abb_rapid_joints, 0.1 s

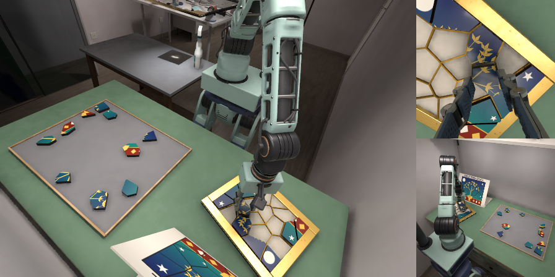R joints -33 45 8 101 -10 34 12, 421 316 58, 0 0 -100, 58 -81 0, 40. Torso joints 405. Base. Camera 754 327 628, -62 -33 -71, -56 82 11
MoveAbsJ [-32.7,45.4,8.2,101.1,-10.4,34.1,11.6], vmax, fine, tool0;
g_MoveTo 40.3;
Set_torso [405.5];
Set_base [0.0,0.0,0.0];

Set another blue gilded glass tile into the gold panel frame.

MoveAbsJ [-33.0,46.0,8.0,101.1,-10.5,33.6,11.8], vmax, fine, tool0;
g_MoveTo 34.7;
Set_base [-0.1,0.2,0.0];
